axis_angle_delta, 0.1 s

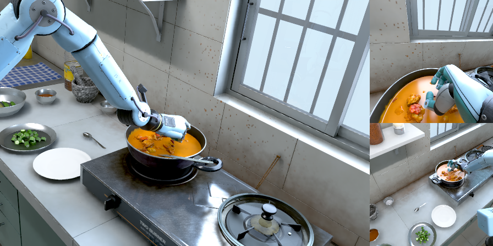R 804 384 193, 10 60 -79, 97 12 21, 11, tips 17 29 107, 17 65 108, 6 43 74, -10 40 66, -21 39 60. Camera 764 -773 827, 6 89 -45, 99 1 13

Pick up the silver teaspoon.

position: -2.8 2.2 0.9; rotation: -0.69 -0.07 0.73 5.6; gripper: 1.1; thumb: 0.0 0.0 0.0; index: 0.0 0.0 0.0; middle: 0.0 0.0 -0.1; ring: 0.0 0.0 -0.1; little: 0.0 0.0 0.0
